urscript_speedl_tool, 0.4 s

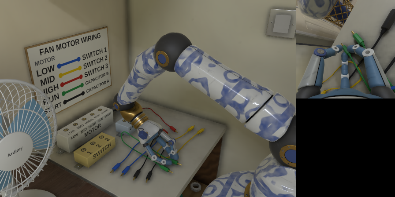R 76 570 691, 64 60 -48, -53 80 29, 13, tips 0 -18 147, 12 6 146, -12 3 145. Base. Camera 586, 0 45 89, 100 0 0

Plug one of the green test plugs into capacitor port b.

speedl(in_tool([0.000, 0.000, 0.000, 0.00, 0.00, 0.00]), a=5)
rq_move(255)
set_thumb([0.000, 0.000, 0.000])
set_index([-0.003, 0.003, -0.002])
set_middle([0.001, 0.007, 0.000])
set_base([0.000, 0.000, 0.000])
